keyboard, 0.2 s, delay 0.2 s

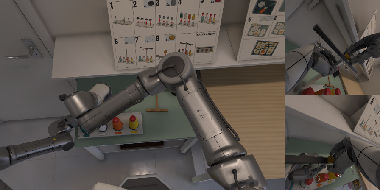R -183 880 374, 0 100 0, 46 0 89, 34, tips 14 26 134, 26 76 136, 7 76 135, -11 44 71. L -192 948 380, 100 0 9, 9 0 -100, 6, tips 16 -37 134, 26 -59 135, 7 -59 134, -11 -47 60. Base. Camera 1884, 0 91 41, 100 0 0

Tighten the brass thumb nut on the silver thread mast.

R> a2 r4 w2 q17 L> x6
